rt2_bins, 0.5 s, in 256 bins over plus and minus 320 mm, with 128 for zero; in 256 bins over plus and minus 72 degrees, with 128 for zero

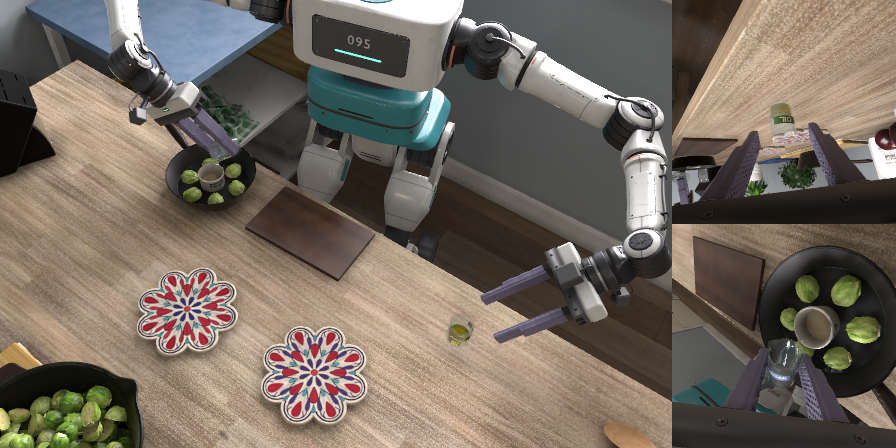R 351 -215 76, -16 58 -80, -8 -81 -58, 42. L 526 406 72, 41 -71 -57, 87 50 0, 66. Base. Camera 1140 329 978, -60 -22 -77, -37 93 3

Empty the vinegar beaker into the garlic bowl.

0 131 130 128 132 145 111 177 128 128 128 128 128 128 124 128 128 128
